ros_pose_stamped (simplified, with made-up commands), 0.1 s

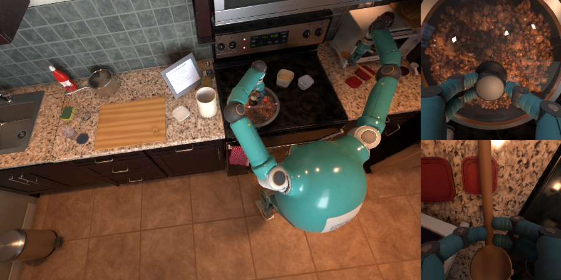R 525 -608 126, -1 0 -100, -23 97 1, 4, tips 0 -13 130, 12 8 132, -12 8 131. L 542 64 131, 0 -1 -100, 62 78 -1, 33, tips 0 26 145, 12 -24 146, -12 -24 146. Base. Camera -85 507 1124, 43 -9 -90, -37 -93 -8
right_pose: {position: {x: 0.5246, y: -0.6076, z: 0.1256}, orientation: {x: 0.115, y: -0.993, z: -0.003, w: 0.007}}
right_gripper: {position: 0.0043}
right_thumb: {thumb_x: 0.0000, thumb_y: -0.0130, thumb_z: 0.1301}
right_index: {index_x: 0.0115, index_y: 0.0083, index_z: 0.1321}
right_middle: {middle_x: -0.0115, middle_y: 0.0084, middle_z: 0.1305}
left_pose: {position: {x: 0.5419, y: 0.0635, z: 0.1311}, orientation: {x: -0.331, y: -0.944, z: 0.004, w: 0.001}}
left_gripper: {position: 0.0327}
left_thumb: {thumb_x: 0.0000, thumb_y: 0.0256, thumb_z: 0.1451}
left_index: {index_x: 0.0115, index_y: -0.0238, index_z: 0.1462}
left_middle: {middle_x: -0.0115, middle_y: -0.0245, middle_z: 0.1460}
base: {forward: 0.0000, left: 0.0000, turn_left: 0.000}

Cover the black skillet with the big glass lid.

right_pose: {position: {x: 0.5242, y: -0.6076, z: 0.1256}, orientation: {x: 0.115, y: -0.993, z: -0.003, w: 0.007}}
right_gripper: {position: 0.0000}
right_thumb: {thumb_x: 0.0000, thumb_y: 0.0050, thumb_z: 0.1179}
right_index: {index_x: 0.0115, index_y: -0.0055, index_z: 0.1247}
right_middle: {middle_x: -0.0115, middle_y: -0.0095, middle_z: 0.1146}
left_pose: {position: {x: 0.5411, y: 0.0643, z: 0.1312}, orientation: {x: -0.331, y: -0.944, z: 0.004, w: 0.001}}
left_gripper: {position: 0.0350}
left_thumb: {thumb_x: 0.0000, thumb_y: 0.0276, thumb_z: 0.1452}
left_index: {index_x: 0.0115, index_y: -0.0256, index_z: 0.1462}
left_middle: {middle_x: -0.0115, middle_y: -0.0263, middle_z: 0.1461}
base: {forward: 0.0001, left: 0.0000, turn_left: 0.000}
